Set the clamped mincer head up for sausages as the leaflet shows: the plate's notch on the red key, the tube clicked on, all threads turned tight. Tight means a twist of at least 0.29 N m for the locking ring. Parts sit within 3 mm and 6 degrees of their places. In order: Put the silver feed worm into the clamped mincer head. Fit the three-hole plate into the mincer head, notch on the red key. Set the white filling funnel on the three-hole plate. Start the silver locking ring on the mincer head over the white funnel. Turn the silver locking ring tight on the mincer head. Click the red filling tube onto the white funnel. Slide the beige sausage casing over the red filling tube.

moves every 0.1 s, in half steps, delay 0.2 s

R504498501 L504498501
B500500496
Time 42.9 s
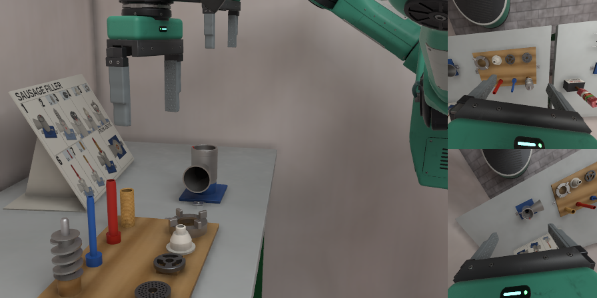C515 R498511517500600500457500410110e571471574 L474530402499600501459500409110e547487344

B500500485
B500500470
B500500456
B500500444
L503496502 B500500435
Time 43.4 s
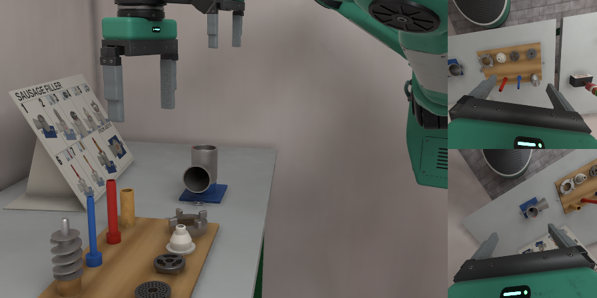C515 R502511525500600501452500412110e575471577 L470531412500600501453501412110e541487348

B500500430
B500500429
B500500430
B500500435
R503498500 B500500444
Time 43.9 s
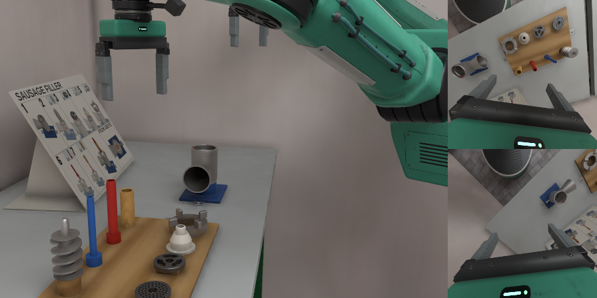C515 R519511558500600500431500427110e602471589 L460530456500600501432500426110e514487375

B500500455
B500500469
B500500484
hold
hold
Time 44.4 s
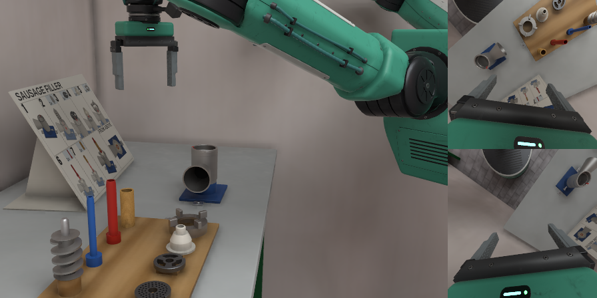C515 R535511577500600500420500440110e625471593 L460530486500600500421500439110e497487400

hold
hold
R504498501 L504498498500500500460
L502500488500500500460
L497502478500502500460
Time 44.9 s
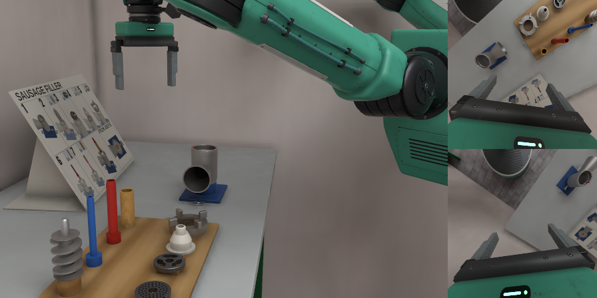C515 R535511577500600500420500440110e626471593 L460530487500600501421500439110e497487401

L494506457500504500460
L492510443500506500466
L495510455
L499504476499502502500
L501500486
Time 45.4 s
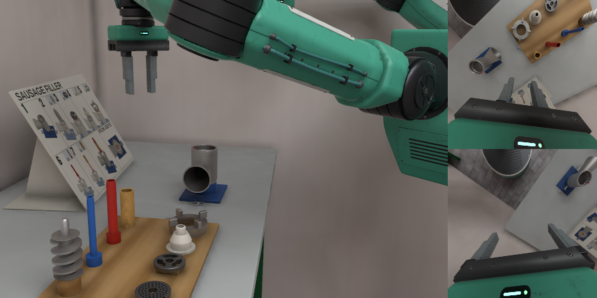C515 R535511577500600500420500440110e626471593 L458533477500600501419501442036e497497395

L502500488499502502500
L501500486500502500500
L500500484
L500500484
L501502486500502500500
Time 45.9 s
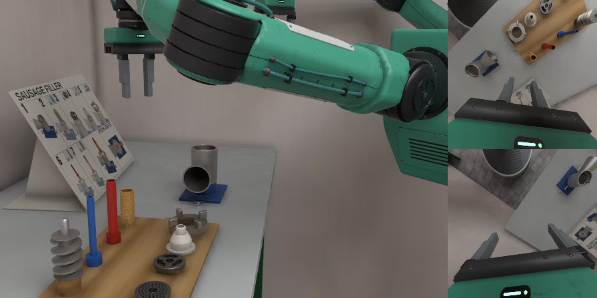C515 R535511577500600500420500440110e626471593 L457534473500600501418500443036e496504392

L503500487
L501500486e494530501
L501502486500502500500e493534502
L501502486e493530505
L501502483e497520500
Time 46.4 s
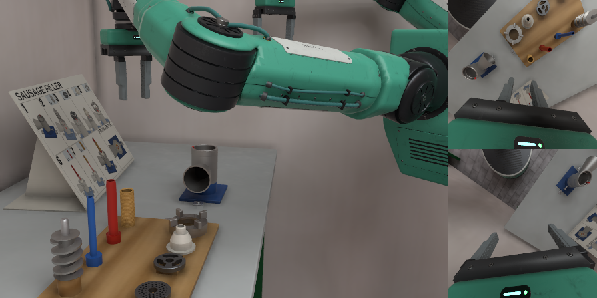C515 R535511577500600500420500440110e626471593 L456534469500600501417501444036e495512391

L501502483e499518494
L501498486499502502500e499514494
L502504478499504502500e508494486
L494512449497506500500e543448452
L488518419500508500500e568416437
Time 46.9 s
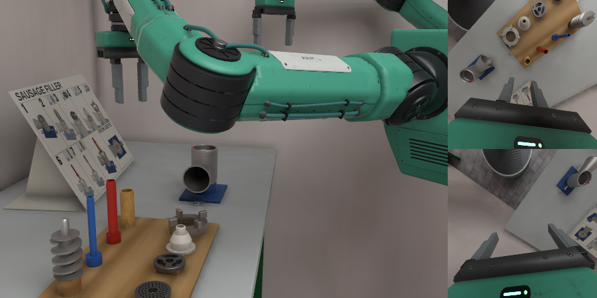C515 R535511577500600500420500440110e626471593 L455535465500600501416500445036e495518390

L484522401500510500500
L482524397500510500500
L479528397500512500500
L479530397500512500500
L482530397500510500500
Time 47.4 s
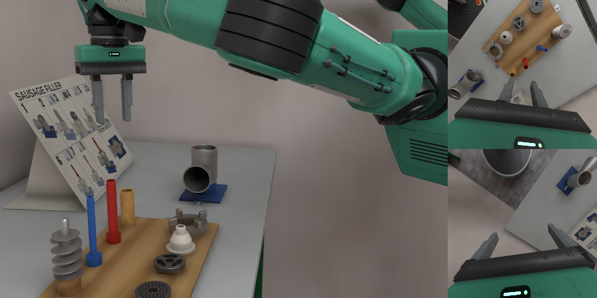C515 R536511577500600500420500440110e626471593 L451542442500600501412500452036e512501376

L482530397497510500500
L483532400497512500500
L482536404499510502500
L485536416499508502500
L488534434500508500500
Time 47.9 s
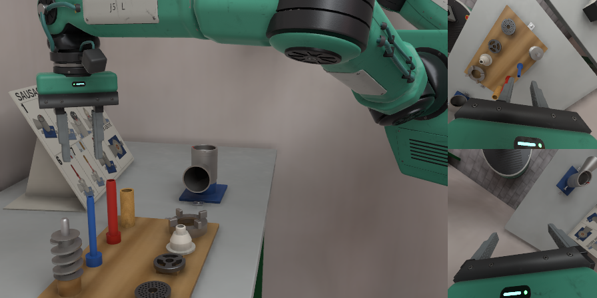C515 R535511577500600500420500440110e626472593 L444552412500600500407500463036e526496367

L494528459
L501520480499502502500
L503510492
hold
hold
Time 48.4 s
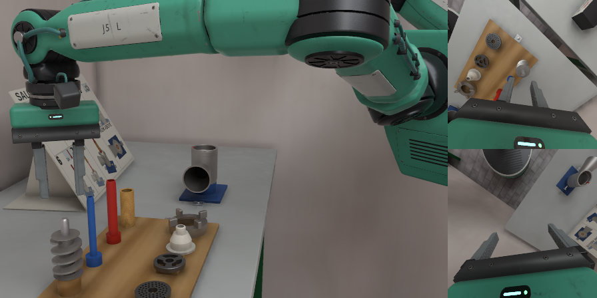C515 R535511577500600500420500440110e626472593 L442560401500600500406500466036e528497366

hold
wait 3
L504494501
hold
hold
hold
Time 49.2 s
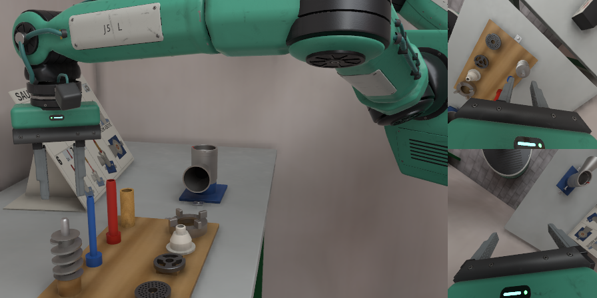C515 R535511577500600500420500440110e626472593 L442560402500600500406500466036e528497366

L504506498
L507518495
L505534494
L504544495
L504536498
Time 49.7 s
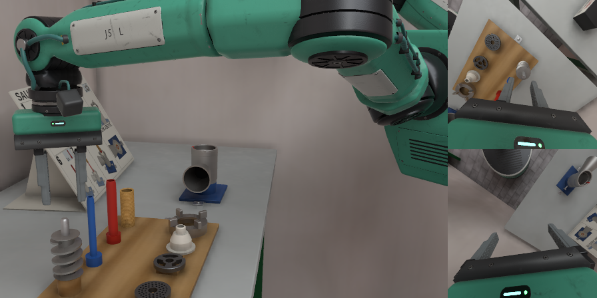C515 R535511577500600500420500440110e626472593 L443563401500600500406500466036e529497366

L503522500500502500500
L503508500
L503500500500500500500
hold
hold
